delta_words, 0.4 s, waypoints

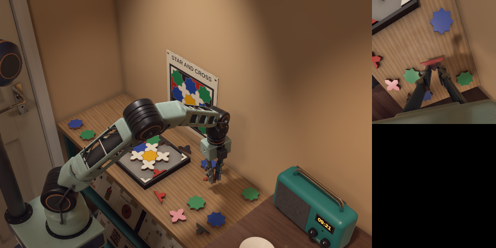R 112 1167 1158, 1 100 0, 86 -1 51, 19. Base. Camera 1241, 0 62 78, 100 0 0

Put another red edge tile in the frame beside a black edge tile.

R left 67 up 11 away 77 cw 32 close 9
